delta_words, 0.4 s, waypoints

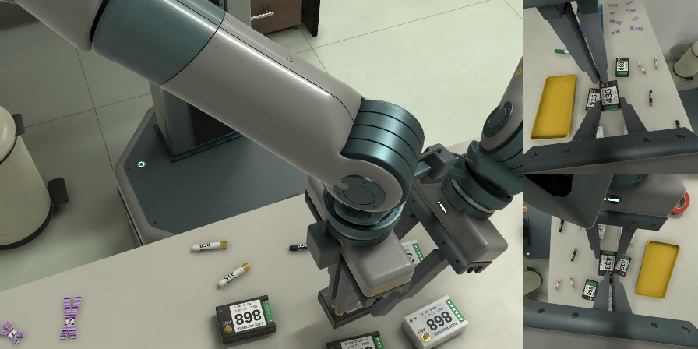R 87 655 307, 1 100 0, 38 0 -92, 7. L 128 703 339, -52 82 -24, -41 0 91, 44. Camera 1582, -1 81 59, 100 1 0

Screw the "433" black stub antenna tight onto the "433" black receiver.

R left 1 tipaway 0 open 15 L right 0 tipaway 0 close 10
